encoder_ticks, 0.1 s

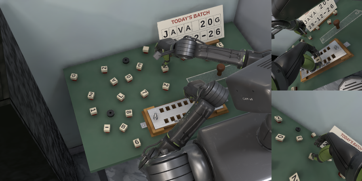R joints 63 11 -72 72 25 -63 64, 632 11 73, 13 12 -98, 99 3 14, 32, tips 15 23 125, 24 70 125, 6 70 125, -10 40 66, -21 39 60. L joints 26 0 -56 118 -10 -112 51, 380 -33 89, 0 2 -100, -100 2 0, 20, tips 16 -28 124, 24 -63 126, 7 -63 125, -10 -43 56, -22 -41 51. Torso joints 432. Base. Camera -216 355 1130, 57 -15 -81, -32 -95 -5
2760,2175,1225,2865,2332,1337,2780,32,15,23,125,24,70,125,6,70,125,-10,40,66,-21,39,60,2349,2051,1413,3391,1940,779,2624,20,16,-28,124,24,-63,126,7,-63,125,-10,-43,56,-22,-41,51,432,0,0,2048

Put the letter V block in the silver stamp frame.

2776,2152,1213,2833,2386,1246,2735,32,15,23,124,24,70,126,6,70,125,-10,41,66,-21,39,60,2329,2059,1402,3372,1927,817,2639,5,16,-39,121,23,-57,124,6,-59,124,-10,-42,56,-21,-41,52,432,0,0,2048
